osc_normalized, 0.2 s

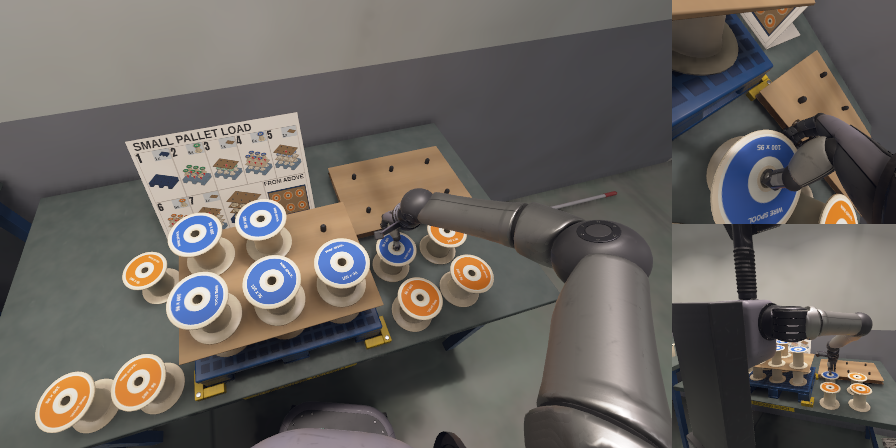R 546 -109 82, -25 -11 -96, 90 32 -28, 40, tips 13 10 104, 18 62 105, 3 63 105, -11 64 102. Base. Camera 123 3 755, 57 4 -82, 7 -100 0

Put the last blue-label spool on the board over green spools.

[0.000, 0.000, 0.000, 0.000, 0.000, 0.000, 0.08, 0.000, 0.000, 0.000, 0.000, -0.019, 0.000, 0.000, -0.020, 0.000, 0.000, -0.019, 0.000, 0.000, 0.000, 0.000]
